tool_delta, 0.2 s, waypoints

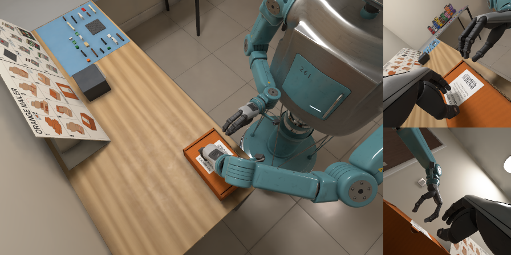R 89 782 369, -72 42 -56, -35 -91 -24, 21, tips 15 28 125, 21 65 125, 5 64 125. L 32 788 257, 0 100 -1, 65 0 -76, 41, tips 15 -19 124, 21 -74 125, 4 -76 126. Base. Camera 892, -5 89 45, 100 6 0

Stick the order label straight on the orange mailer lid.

R465500494500500500499t500500500i500500500m500500500 L524502493499501501501t500500500i500499500m500501500 B500500500
